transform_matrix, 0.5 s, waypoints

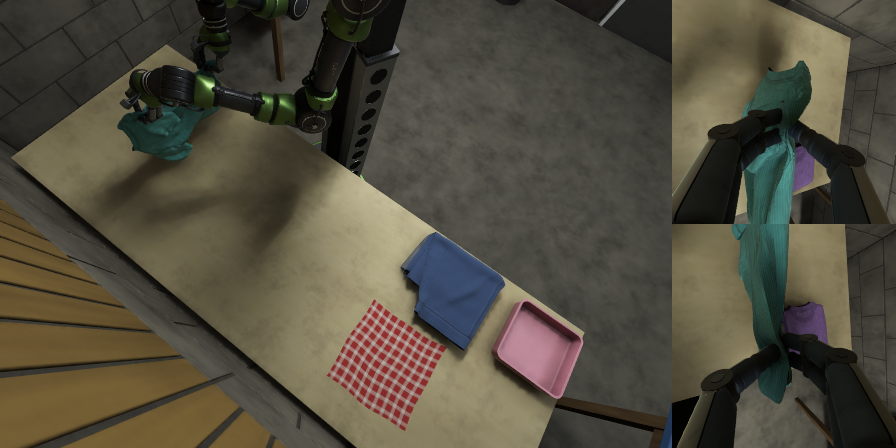R 370 -125 306, 45 -24 -86, 38 -82 42, 1, tips 0 -11 145, 12 6 147, -12 8 147. L 589 -22 306, 45 -23 -86, 38 -82 42, 2, tips 0 11 146, 12 -8 147, -12 -7 146. Base. Camera 436 755 1113, -23 -28 -93, -89 45 8
right matrix: 0.808 0.382 0.449 0.370 0.519 -0.821 -0.237 -0.125 0.278 0.424 -0.862 0.306; gripper: 0.001; thumb: 0.000 -0.011 0.145; index: 0.012 0.006 0.147; middle: -0.012 0.008 0.147
left matrix: 0.807 0.384 0.449 0.589 0.521 -0.821 -0.234 -0.022 0.279 0.422 -0.863 0.306; gripper: 0.002; thumb: 0.000 0.011 0.146; index: 0.012 -0.008 0.147; middle: -0.012 -0.007 0.146
base: 0.000 0.000 0.000

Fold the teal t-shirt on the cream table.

right matrix: 0.808 0.382 0.448 0.371 0.519 -0.821 -0.237 -0.124 0.278 0.424 -0.862 0.305; gripper: 0.000; thumb: 0.000 0.012 0.133; index: 0.012 -0.013 0.137; middle: -0.012 -0.009 0.138
left matrix: 0.807 0.384 0.449 0.589 0.521 -0.821 -0.234 -0.022 0.279 0.422 -0.862 0.306; gripper: 0.000; thumb: 0.000 -0.014 0.132; index: 0.012 0.012 0.137; middle: -0.012 0.011 0.137
